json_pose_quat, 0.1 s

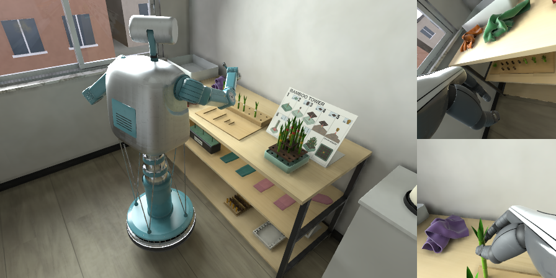R 732 -16 181, 24 66 -71, 94 -34 1, 0, tips 15 37 124, 16 58 125, 7 44 64. L 325 500 58, 0 0 -100, -82 -57 0, 12, tips 15 -27 124, 15 -67 125, 6 -43 74. Base. Camera -726 -954 879, 65 50 -57, 62 -78 2
{"right": {"position": [0.732, -0.016, 0.181], "rotation": [0.216, -0.754, -0.534, -0.314], "gripper": 0.000, "thumb": [0.015, 0.037, 0.124], "index": [0.016, 0.058, 0.125], "middle": [0.007, 0.044, 0.064]}, "left": {"position": [0.325, 0.500, 0.058], "rotation": [0.000, 0.887, -0.462, 0.002], "gripper": 0.012, "thumb": [0.015, -0.027, 0.124], "index": [0.015, -0.067, 0.125], "middle": [0.006, -0.043, 0.074]}, "base": [0.000, 0.000, 0.000]}

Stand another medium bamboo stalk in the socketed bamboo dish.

{"right": {"position": [0.720, -0.039, 0.211], "rotation": [0.215, -0.756, -0.533, -0.314], "thumb": [0.017, 0.048, 0.121], "index": [0.018, 0.048, 0.121], "middle": [0.007, 0.045, 0.062]}, "left": {"gripper": 0.013, "thumb": [0.016, -0.028, 0.124], "index": [0.015, -0.066, 0.125]}}
